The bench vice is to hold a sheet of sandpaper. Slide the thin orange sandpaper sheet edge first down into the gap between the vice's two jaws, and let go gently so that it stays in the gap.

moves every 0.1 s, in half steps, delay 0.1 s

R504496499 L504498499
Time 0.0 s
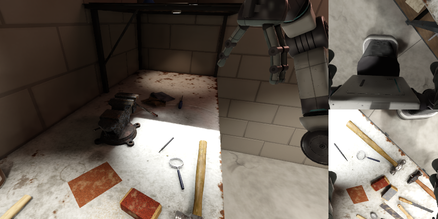C529 R547523344500600500550500413126t500425646i512574647m488574647e615510392 L585529252500600500450500586126t500575645i512426647m488426647e652509197

R491506499t500506500i500494500m500494500e482504502
R473518496501498502500t500512500i500489500m500489500e461512509
R449534494501496502500t500511500i500489500m500489500e436524515
R428546493501496502500t500510499i500490499m500490499e425526510
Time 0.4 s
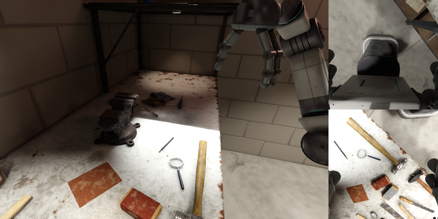C529 R543526343499600500551500414115t500433646i512565647m488565647e612512393 L585529252500600500450500586126t500575645i512426647m488426647e652509197

R418552494499494503500t500507500i500489500m500489500
R420548493499494504500t500506500i500489500m500489500
R421546491499496504500t500505500i500488500m500488500
R421548491501494504500t500506500i500489500m500489500
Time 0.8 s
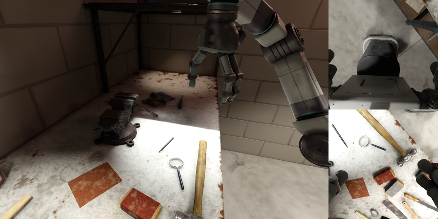C529 R524538342498600500554501416093t500442646i512553647m488553647e598516393 L585529252500600500450500587126t500575645i512426647m488426647e652509197

R417548492501494504500t500507500i500489500m500489500
R415548493499496504500t500508500i500488500m500488500 L502498499
R415548493499496504500t500509500i500488500m500488500
R417546492499494504500t500509500i500488500m500488500
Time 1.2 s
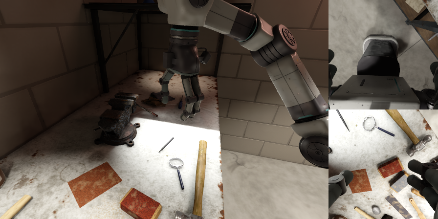C529 R507548340497600500557502418075t500449646i512541647m488541647e587517388 L585529252500600500450500586126t500575645i512426647m488426647e652509197

R417544492499494504500t500509500i500488500m500488500
R417544492501494504500t500509500i500488500m500488500
R417546492501494504500t500511500i500489500m500489500
R418546489499496504500t500512500i500494500m500494500
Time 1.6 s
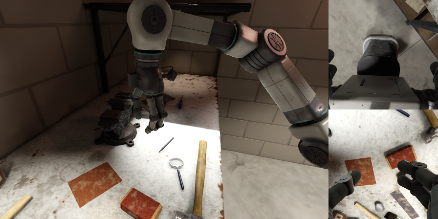C529 R486560338495600500561503421047t500461646i512526647m488526647e574519380 L585529252500600500450500586126t500575645i512426647m488426647e652509197

R419546491499496504500t500512500i500496500m500496500
R418548494499494504500t500512500
R418552494499494504500t500507498i500493498m500493498
R421554491502496506500t500503500i500499500m500499500
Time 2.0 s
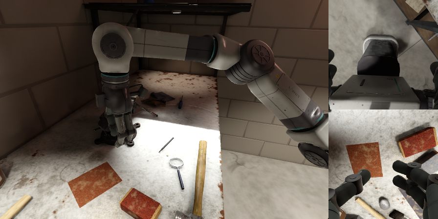C529 R466572336493600499564504423028t500476646i512520647m488520647e561526369 L585529252500600500450500586126t500575645i512426647m488426647e652509197

R427558491502494506500t500505499i500497499m500497499
R434564493499494504500t500502501i500503501m500503501
R453562497499496504500t500501500
R474554498
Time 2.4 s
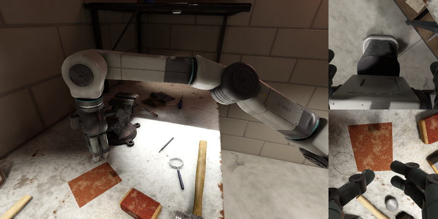C529 R450586334491600499567506426022t500480645i512518646m488518646e549538358 L585529252500600500450500586126t500575645i512426647m488426647e652509197

R493530498501498502500i500501500m500501500
R504510499
hold
hold
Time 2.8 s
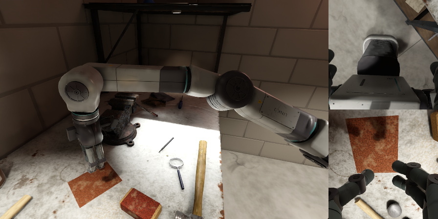C529 R448592334490599500568507427024t500479645i512520647m488520647e546543356 L585529252500600500450500586126t500575645i512426647m488426647e652509197

hold
hold
hold
R508494499
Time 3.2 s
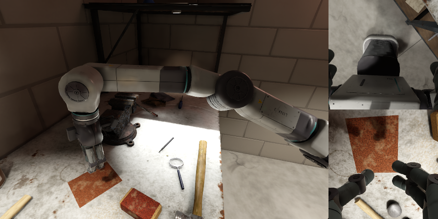C529 R447592334490599500568507427024t500479645i512520647m488520647e546543356 L585529252500600500450500586126t500575645i512426647m488426647e652509197

R510492499
hold
hold
R504498501
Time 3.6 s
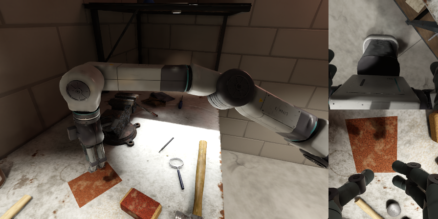C529 R448592334490599500568507427024t500479645i512520647m488520647e547542356 L585529252500600500450500586126t500575645i512426647m488426647e652509197

R504498501
R506516500499500498500
R507544502500500494500
R505570503501500489500
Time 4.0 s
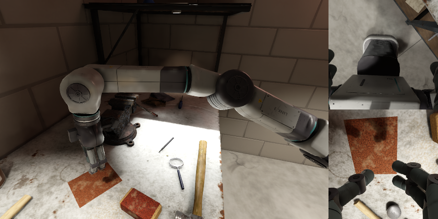C529 R448595334491600499568506427024t500479645i512520647m488520647e546543357 L585529252500600500450500586126t500575645i512426647m488426647e652509197

R503582501501500485500
R504578501501500489500
R506558498
R506534500500500500500
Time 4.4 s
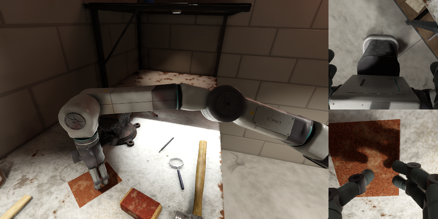C529 R448611335500600500568500427024t500479645i512520647m488520647e542552354 L585529252500600500450500586126t500575645i512426647m488426647e652509197

R507520502
R506514500
R504508499
R504504499
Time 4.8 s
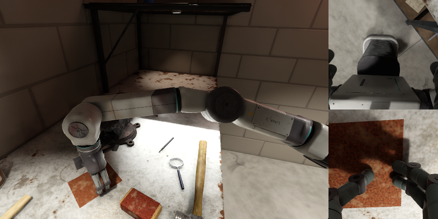C529 R448617335500600500568500427024t500479645i512520647m488520647e542554355 L586529252500600500450500586126t500575645i512426647m488426647e652509197

hold
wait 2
Rt500505500i500496500m500495500
hold
Ri500496500
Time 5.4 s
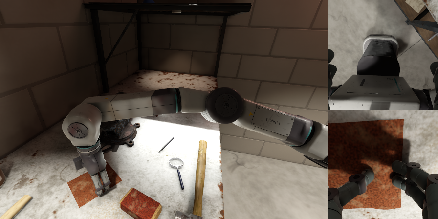C529 R448617335500600500568500427021t500480645i512519646m488518646e542554355 L585529252500600500450500586126t500575645i512426647m488426647e652509197

Rt500505500i500495500m500495500
Rt500505500m500495500
R506502500i500496500
Rt500505500i500495500m500495500
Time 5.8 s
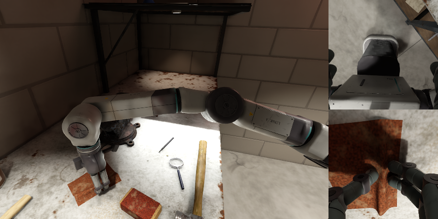C529 R448617335500600500568500427012t500485645i512514646m488514646e542554355 L585529252500600500450500586126t500575645i512426647m488426647e652509197

Rt500505500m500495500
Ri500496500
Rt500505500i500495500m500495500
Rt500505500m500495500
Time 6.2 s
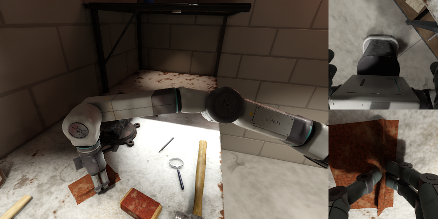C529 R448617335499600500568500427003t500489646i512510646m488509647e542554355 L585529252500600500450500586126t500575645i512426647m488426647e652509197

Rt500505500i500495500m500495500
Rt500506500i500495500m500495500
Rt500501500i500495500m500494500
Rt500501499i500494499
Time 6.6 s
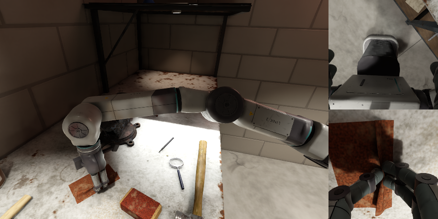C529 R448617335499600500568501427000t500492647i512506647m488505648e542554355 L585529252500600500450500586126t500575645i512426647m488426647e652509197

Rt500507497i500496498m500495498
Rt500511496i500494497m500494497
Rt500514494i500493496m500492496
R504500501m500492496
R506490500
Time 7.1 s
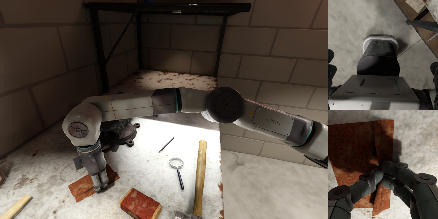C529 R448617335499600500568500427000t500492647i512505647m488504647e542554355 L585529252500600500450500586126t500575645i512426647m488426647e652509197

R508470499
R513438500499500504500
R519414500499500509500
R523406501499500511500e521456518
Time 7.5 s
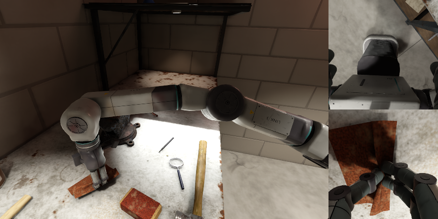C529 R448614335500600500568500427000t500492646i512505647m488504647e543550356 L585529252500600500450500586126t500575645i512426647m488426647e652509197

R521424499501500508500e515472512
R511464501
R504492501
hold
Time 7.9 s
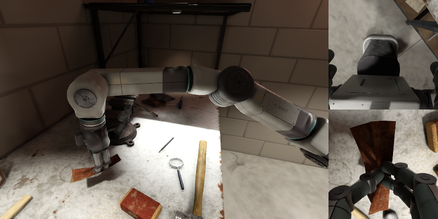C529 R452596335493600500568505427000t500492646i512505647m488504647e548542360 L586528252500600500450500586126t500575645i512426647m488426647e652509197

R504496499
hold
hold
R506494498
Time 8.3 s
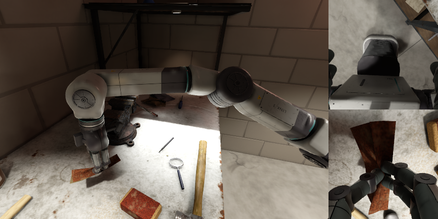C529 R451597335493600500568504427000t500492646i512505647m488504647e548542360 L585529252500600500450500586126t500575645i512426647m488426647e652509197

hold
hold
hold
hold
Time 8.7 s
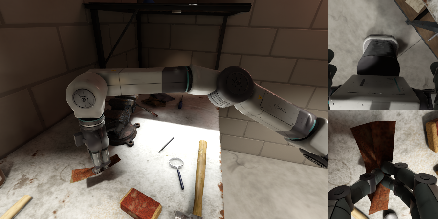C529 R452597335493600500568504427000t500492646i512505647m488504647e548542360 L585529252500600500450500586126t500575645i512426647m488426647e652509197

R511486509503492501500
R517474520507482502500
R521462531509474503500
R524458540511468503500
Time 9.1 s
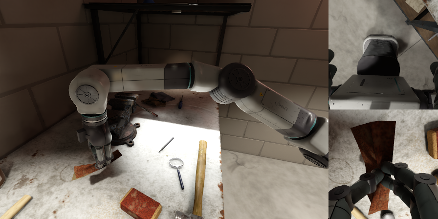C529 R453594338492600502574507433000t500492646i512505647m488504647e549540362 L585529252500600500450500586126t500575645i512426647m488426647e652509197

R527456548513466502500
R525458549515466499500
R520460548515466499500
R518462549515466499500
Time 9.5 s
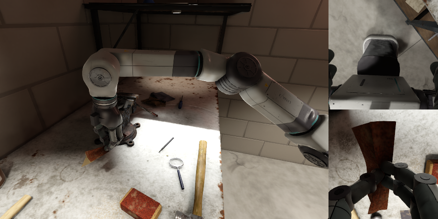C529 R458585348490599510589514456000t500492646i512505647m488504647e555534368 L585529252500600500450500586126t500575645i512426647m488426647e652509197

R519462551516466499500
R518464553516466499500
R518464553516466497500
R516466554515466495500
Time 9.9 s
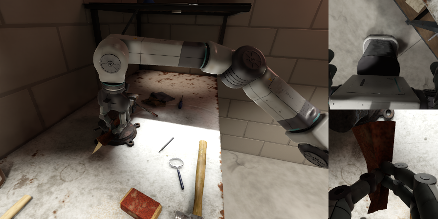C529 R460578360487598518597516482000t500492646i512505647m488504647e559530373 L585529252500600500450500586126t500575645i512426647m488426647e652509197

R514466554515466495500
R515468556515466495500
R515468556517466494500
R513470557517468494500
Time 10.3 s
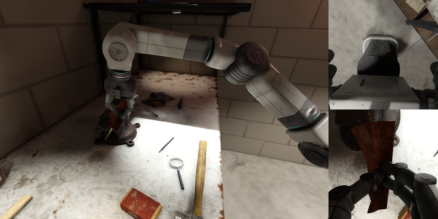C529 R463571372485596525599513509000t500492646i512505647m488504647e563529377 L585529252500600500450500586126t500575645i512426647m488426647e652509197

R511470558517466494500
R511472558517468494500
R509472558516468492500
R506474557518468492500
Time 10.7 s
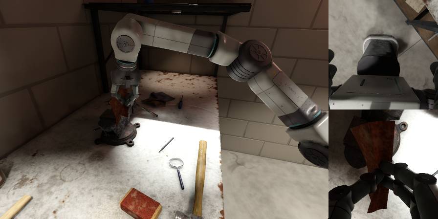C529 R464565386482593533594506535000t500492646i512505647m488504647e567527381 L585529252500600500450500586126t500575645i512426647m488426647e652509197

R507476559518468490500
R507476559518468490500
R505478559518468490500
R503478560520468489500
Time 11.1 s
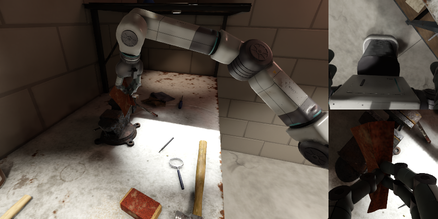C529 R464561399480589540582493556000t500492646i512505647m488504647e569527383 L585529252500600500450500586126t500575645i512426647m488426647e652509197

R501478561520470489500
R499480561519470487500
R498482562518470485500
R494484559519472487500
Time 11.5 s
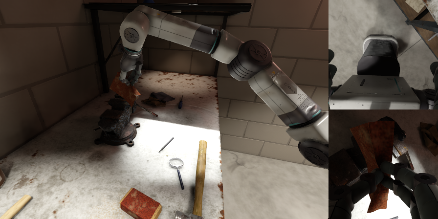C529 R464557413478585547566477572000t500492646i512504647m488504647e569528385 L585529252500600500450500586126t500575645i512426647m488426647e652509197

R492486559519472487500
R490490558518472485500
R490494546515476489500
R489496531512482492500
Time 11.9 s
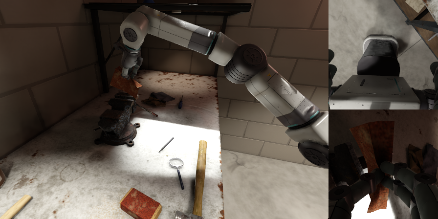C529 R461555426476581554546461580000t500492646i512504647m488504647e566531384 L585529252500600500450500586126t500575645i512426647m488426647e652509197

R496494514
R503496503502498499500
R506496498
hold
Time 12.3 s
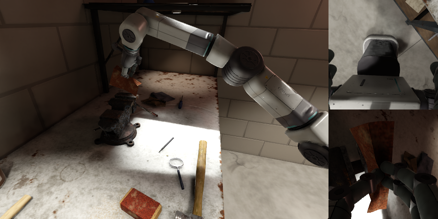C529 R459555429475580555541457581000t500492646i512504647m488504647e564532384 L585529252500600500450500586126t500575645i512426647m488426647e652509197

hold
R503502495500506500500
R501508489499510498500
R501520489499508498500
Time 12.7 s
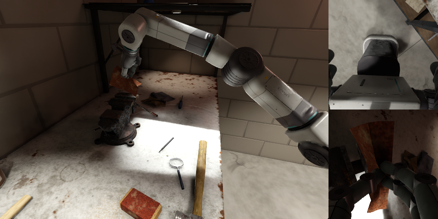C529 R459556429477580556543457579000t500492646i512504647m488504647e564533383 L585529252500600500450500586126t500575645i512426647m488426647e652509197

R501532491
R504536494
R505536496
R505534503501496496500
